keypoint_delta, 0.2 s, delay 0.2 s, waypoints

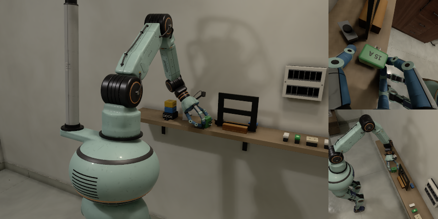R 189 503 1359, 55 71 -45, -64 0 -77, 53, tips 0 -75 147, 12 7 147, -12 7 147. Base. Camera 533, 0 30 95, 100 1 0

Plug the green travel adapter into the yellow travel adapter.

R500500500490501488507501510t500521502i500500500m500500500 B500500500
